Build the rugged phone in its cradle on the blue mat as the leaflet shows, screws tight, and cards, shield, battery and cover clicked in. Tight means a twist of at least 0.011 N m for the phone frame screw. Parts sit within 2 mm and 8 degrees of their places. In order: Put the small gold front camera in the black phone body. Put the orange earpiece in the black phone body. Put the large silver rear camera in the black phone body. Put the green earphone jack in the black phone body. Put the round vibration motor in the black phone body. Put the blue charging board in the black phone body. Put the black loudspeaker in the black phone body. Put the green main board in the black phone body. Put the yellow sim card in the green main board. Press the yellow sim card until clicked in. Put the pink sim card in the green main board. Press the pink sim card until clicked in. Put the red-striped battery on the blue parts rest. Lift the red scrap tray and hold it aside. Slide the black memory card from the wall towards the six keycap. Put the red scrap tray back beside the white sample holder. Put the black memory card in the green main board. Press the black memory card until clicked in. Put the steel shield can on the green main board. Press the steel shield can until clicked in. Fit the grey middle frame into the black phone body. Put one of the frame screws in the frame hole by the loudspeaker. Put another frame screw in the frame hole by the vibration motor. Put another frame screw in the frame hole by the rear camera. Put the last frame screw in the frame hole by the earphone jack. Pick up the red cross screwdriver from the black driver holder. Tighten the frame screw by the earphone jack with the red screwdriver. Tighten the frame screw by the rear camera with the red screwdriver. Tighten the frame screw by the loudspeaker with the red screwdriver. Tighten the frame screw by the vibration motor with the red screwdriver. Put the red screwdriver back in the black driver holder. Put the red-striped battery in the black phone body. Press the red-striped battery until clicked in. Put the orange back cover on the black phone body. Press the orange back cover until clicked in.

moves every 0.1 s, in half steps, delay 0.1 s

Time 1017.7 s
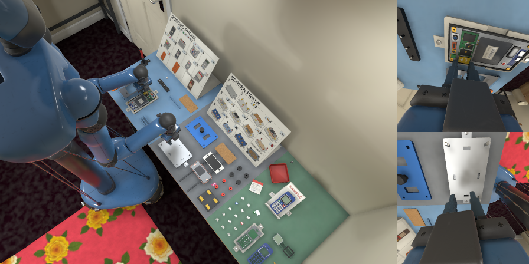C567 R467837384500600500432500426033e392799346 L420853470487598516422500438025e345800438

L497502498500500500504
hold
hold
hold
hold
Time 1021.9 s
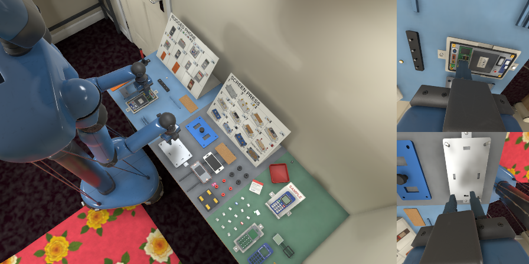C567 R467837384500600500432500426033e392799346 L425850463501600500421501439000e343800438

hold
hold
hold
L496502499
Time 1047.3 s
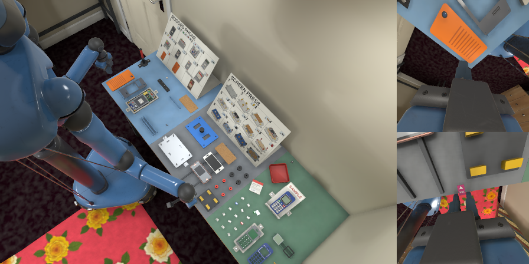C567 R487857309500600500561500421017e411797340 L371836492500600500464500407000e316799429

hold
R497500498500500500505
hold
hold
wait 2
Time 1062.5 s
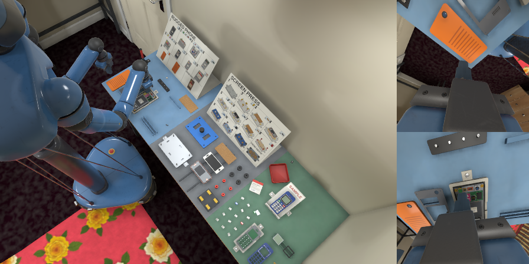C567 R426850468500600500562500421000e399792387 L371836492500600500464500407000e316799429

R499466494 L514500490500482500500
R508454481501500498500 L529498486500468500500
R517452463502502497500 L545496480500454500500
R531458443504504493500 L562494472501444498500
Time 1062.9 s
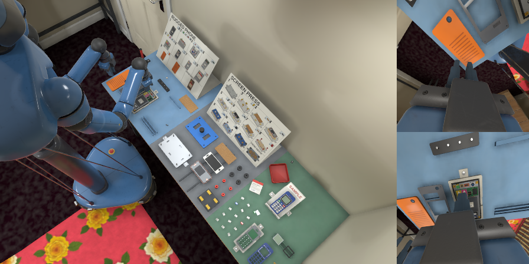C567 R428842465501600501562500421000e399793385 L376836490500600500482500402025e317799430

R542466427507506490500 L575492466502438497500
R548476417508506488500 L586490461502436494500
R551482414506506487500 L593488459500436493500
R550484411507508486500 L594488460499436494500
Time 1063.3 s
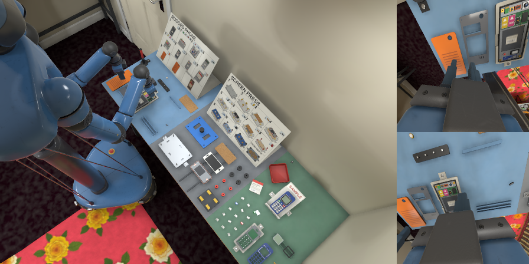C567 R438834449508599506558500419000e398797373 L394833483502600502528501404030e322800436

R551486414507508486500 L594488460497436498500
R551486414507508486500 L594488460497436498500
R552486412507508486500 L595488458497436501500
R552486412507508486500 L595490458496436502500
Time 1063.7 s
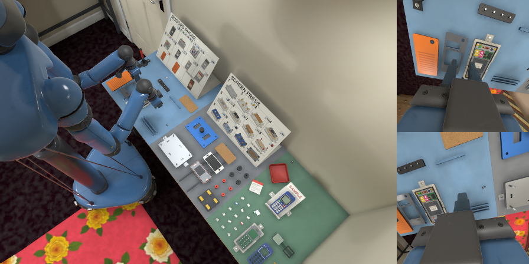C567 R450830430519597512553500415000e393800358 L416831474502600501570500429030e337799442

R552486412507508486500 L594490460496438502500
R552484412507508486500 L594488460499436502500
R551484414507508486500 L594488460500436500500
R547486419504508486500 L588488462498442499500
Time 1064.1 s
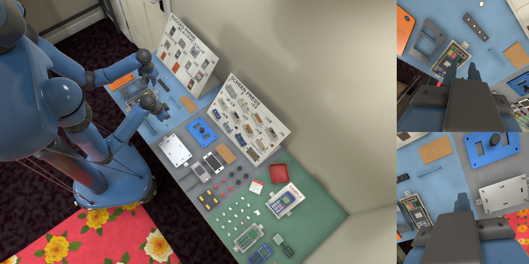C567 R462826411529594517548500412000e386800348 L437828466499600500595501470030e356793445

R543488425503508488500 L579490464499450497500
R535490437504506491500 L565492471501466498500
R526494450 L549494477500480500500
R516498465 L532494485
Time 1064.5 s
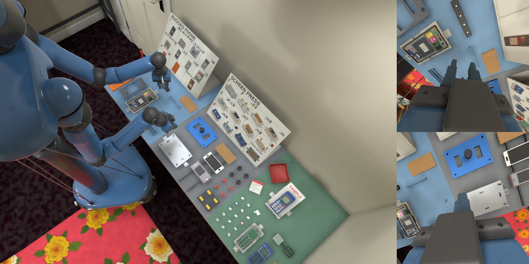C567 R472823396537591518544500410000e380799346 L455826459499600500600501502030e371786444

R509498479499500497500 L518496491
R502500489 L506500494
hold
hold
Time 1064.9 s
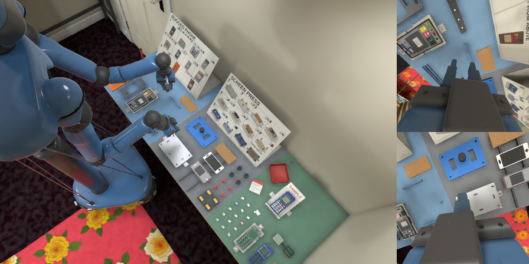C567 R474822393538591518544499410000e379799347 L459825458499600500600501504030e376782444

hold
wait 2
R498504496 L499500497
hold
R498504496
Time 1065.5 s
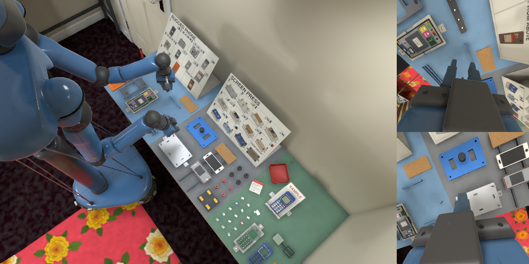C567 R474822393538591518544499410000e379799347 L459825458499600500600501504030e376783444

hold
L497500498
hold
B500499500
L497500498 B501494500
B503488500
B504482500
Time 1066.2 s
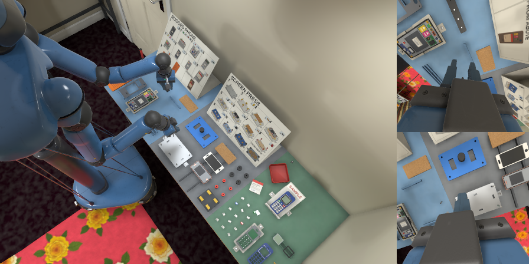C567 R474822392539591518544499410000e380799346 L459825457500600499600500504030e377782443

B505475500
B507469500
B508464500
B509460500
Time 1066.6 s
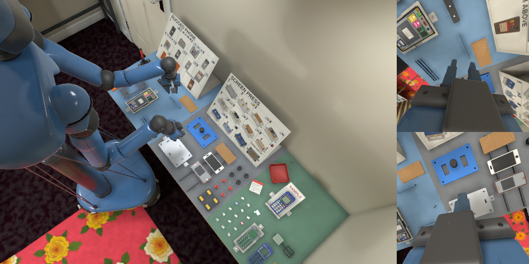C567 R483822385539591518544499410000e388799339 L467825450500600499600500504030e385782436

B510455500
B511450500
B512446500
B513442500
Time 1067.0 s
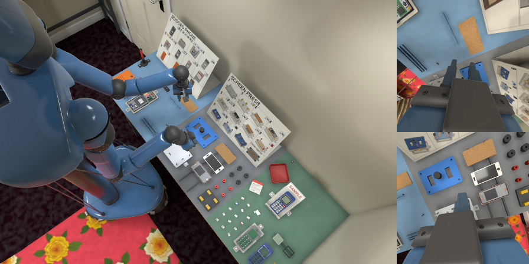C567 R498822372539591518544499410000e404799326 L483825437500600499600500504030e401782423

B514438500
B514436500
B514434500
B515432500
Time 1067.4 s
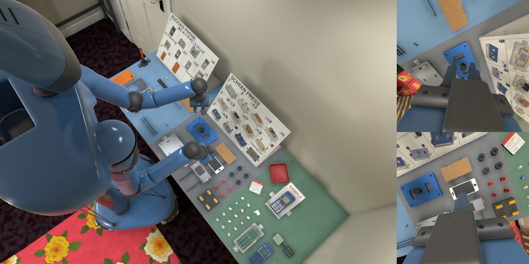C567 R520822354538591518544499410000e425799308 L505825419499600500600501504030e422782405

B515431500
B515431500
B515431500
B516431500
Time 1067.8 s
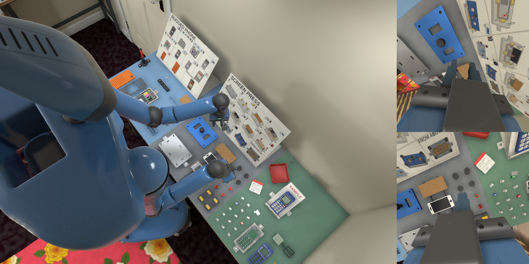C567 R544822334538591518544499410000e449799288 L529825399499600500600501504030e446782385

B515432500
B515434500
B514437500
B514439500
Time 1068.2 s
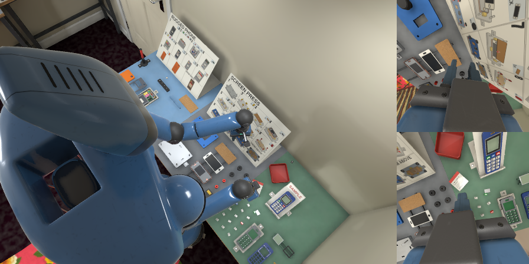C567 R568823314538591518544499410000e473799268 L553825379499600500600501504030e470782365

B512442500
B512446500
B511450500
B510454500
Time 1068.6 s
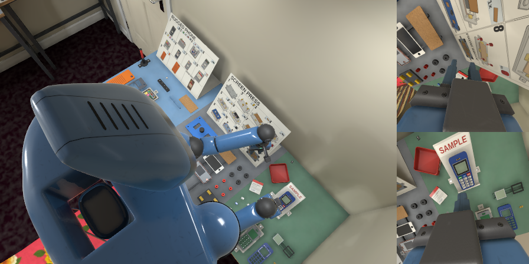C567 R589823297538591518544499410000e494799251 L574825362499600500600501504030e491782348

B509459500
B508465500
B507471500
B505476500
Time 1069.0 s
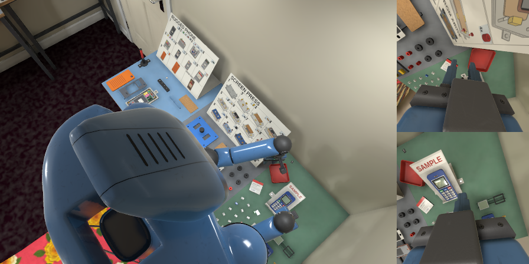C567 R604823284538591518544499410000e508799239 L588825349499600500600501504030e506782336

B504481500
B503488500
B501494500
hold
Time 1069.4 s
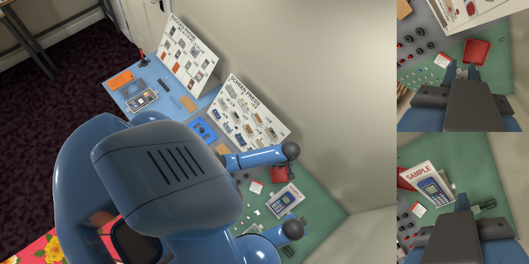C567 R611823279538591518544499410000e515799233 L595825344499600500600501504030e512782330

hold
hold
hold
hold
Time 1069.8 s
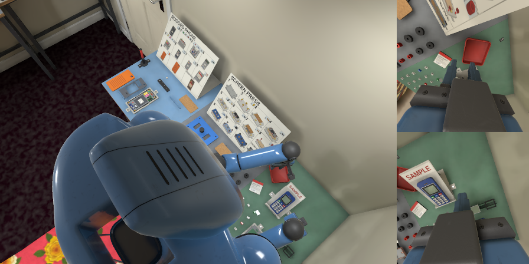C567 R610822279539591518544499410000e515799233 L595825344500600500600500504030e513782330

R499500497 L498500496
R498504499 L497506498
R497520498e543522519 L496520499e533490515
R495538497e543540519 L494536498e535508516
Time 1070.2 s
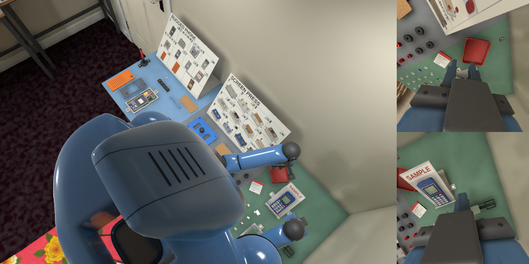C567 R611822279538591518544499410000e516799233 L595826344499600500600501504030e512783330

R497548498e543548519 L497544498e533516515
R498548499e541546518 L499544497e535514516
R499540497e543546519 L499538497e535512516
R498526496e544536520 L497524498e535504516
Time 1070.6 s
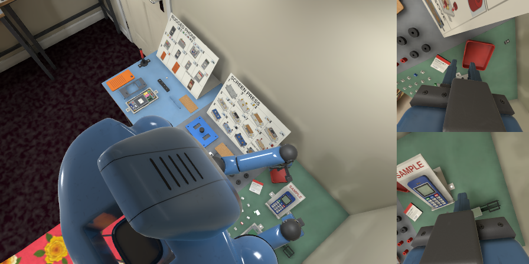C567 R610832279538591518544499410000e515808233 L595835344499600500600501504030e512791330

hold
R497502498
hold
hold
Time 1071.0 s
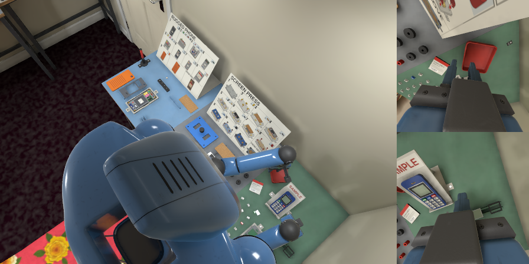C567 R610834279538591518544499410000e516812233 L595837344500600500600501504030e513795330

hold
L495508497
L492514494500498500500
L492516494
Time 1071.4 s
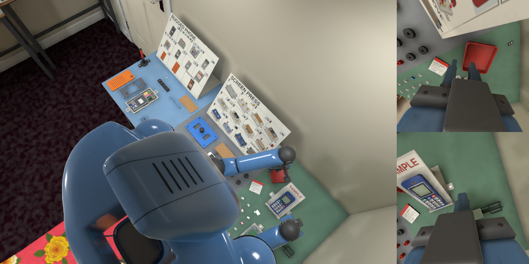C567 R610834279538591518544499410000e516812233 L594839344499600500600501504030e512795330

L492514494501498498500
L493510496
hold
hold
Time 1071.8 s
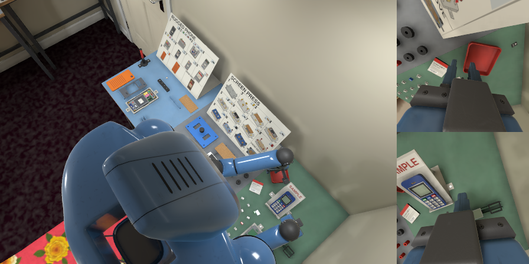C567 R610834279538591518544499410000e516812233 L594841343500600500600500505030e511796329

hold
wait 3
L497492498500508500537
L495486497500514500500
L482488483500520500500
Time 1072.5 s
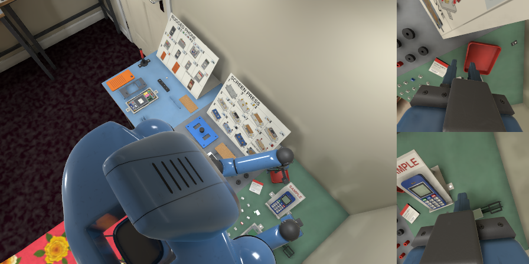C567 R610834279538591518544499410000e516812233 L593840343500600500600500502031e511796329

L463492468500526500500
L449496454500528500500
L439502444500530500500
L436512441500530500500
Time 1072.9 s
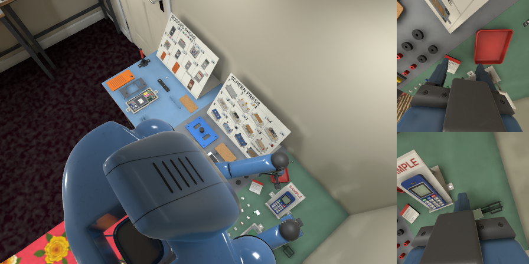C567 R610835279538591518544499410000e516812233 L585838336500600500598500482067e505800327

L442524447500528500500
L465540467500526500500
L487548487502524501500
L497538498502514501500
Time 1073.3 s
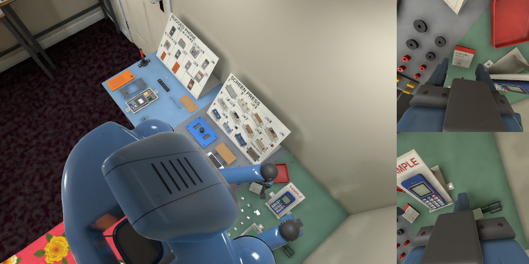C567 R610834279538591518544499410000e516812233 L576844327500600500592500462067e494806323

L498524499500506500500
L497512498
L497504498
hold
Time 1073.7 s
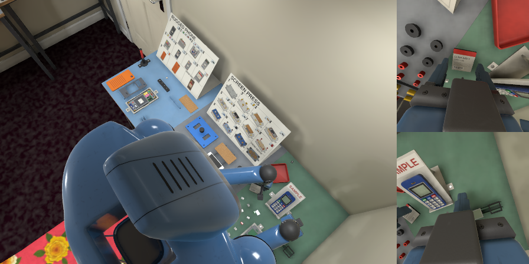C567 R610835279538591518544499410000e516812233 L576849327500600500590500457067e492806323

hold
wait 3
L498506496
L498514496
L499524497
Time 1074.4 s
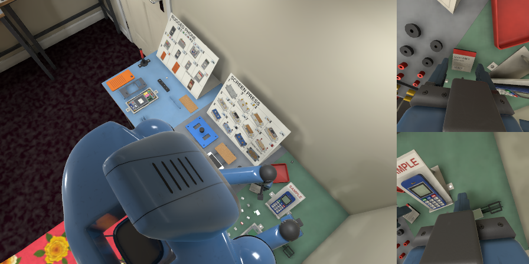C567 R610834279538591518544499410000e516812233 L576849327500600500590500457067e493806323

L499532497
L497528498
L497518498
L498508499500500500500
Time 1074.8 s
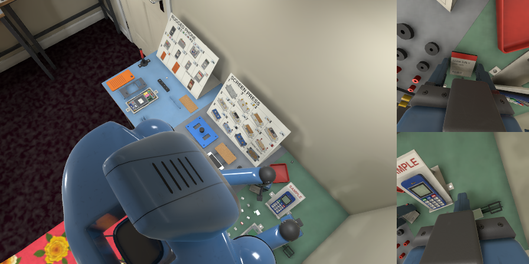C567 R610835279538591518544499410000e516812233 L576855327500600500590500457067e492806323

hold
hold
L498502496500500500488
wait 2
L497500498
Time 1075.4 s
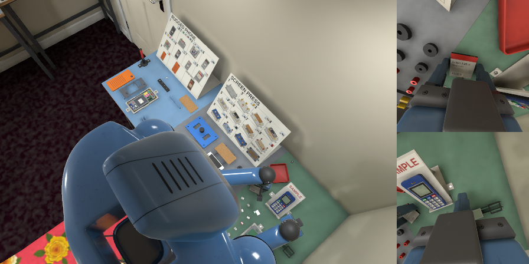C567 R610834279538591518544499410000e516812233 L576856327500600500590500457067e492806323

hold
hold
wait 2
L497482498
L496462499
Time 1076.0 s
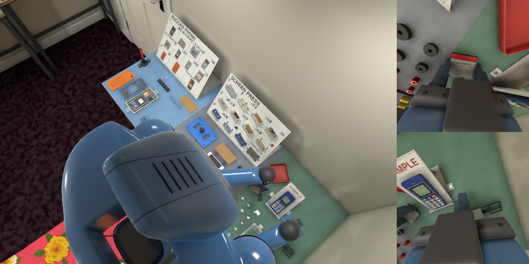C567 R610834279538591518544499410000e516812233 L576856327500600500590500457058e492806323

L492444504
L481434514
L458438534500502493500
L436450553502502487500
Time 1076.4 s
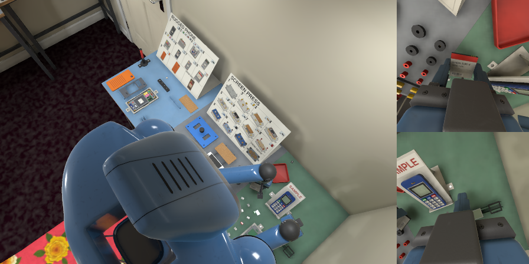C567 R610835279538591518544499410000e516812233 L574844328500600500590500457058e492806323

L423470564504504486500
L418488568505506489500
L417500570506508492500
L417502570506510494500
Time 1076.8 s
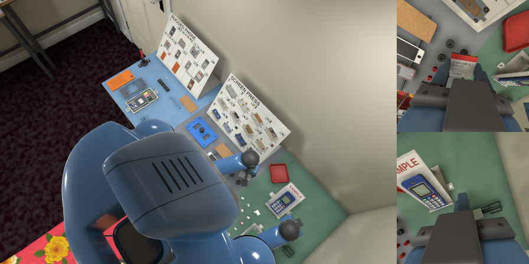C567 R610834279538591518544499410000e516812233 L559836342510599502589492454058e476811326

L417504570507510497500
L416504571508510498500
L414504570510510499500
L414506570509510501500
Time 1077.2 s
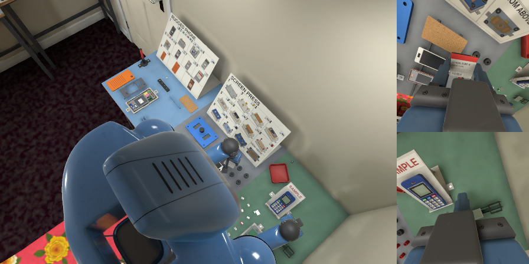C567 R610835279538591518544499410000e516812233 L541836358514599505584491447058e461812323

L416506571508508503500
L416506571509508504500
L416508571508510506500
L416508571507510507500
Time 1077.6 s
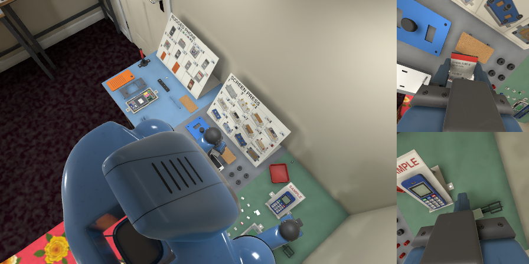C567 R610834279538591518544499410000e516812233 L523836373514599510581495441058e454812318

L415506573507510507500
L414504575507510507500
L414502575504508508500
L414502575504508508500
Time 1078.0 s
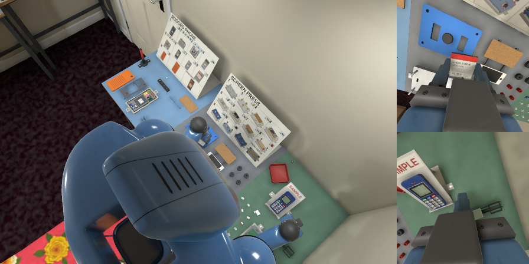C567 R610834279538591518544499410000e516812233 L505837389510599513576501435058e455812316

L414502575503510509500
L415502573502510508500
L414502575500510507500
L414504575497510508500
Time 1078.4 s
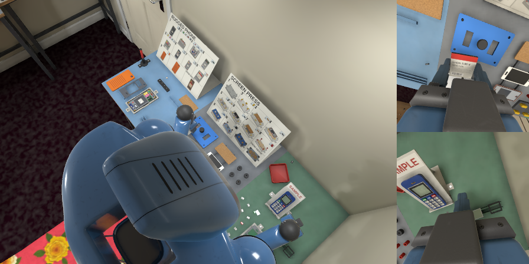C567 R610834279538591518544499410000e516812233 L487836405505599515571507429058e459812323

L414504575497508508500
L414504575496508507500
L413508572491508506500
L416514571488508504500
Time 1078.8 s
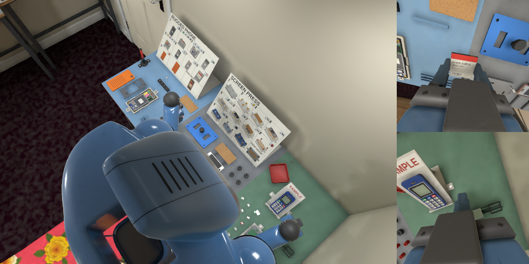C567 R610834279538591518544499410000e516812233 L469837421502599511565508424058e460811338

L426534564486506503500
L438552553487502501500
L459558533492502502500
L478556514
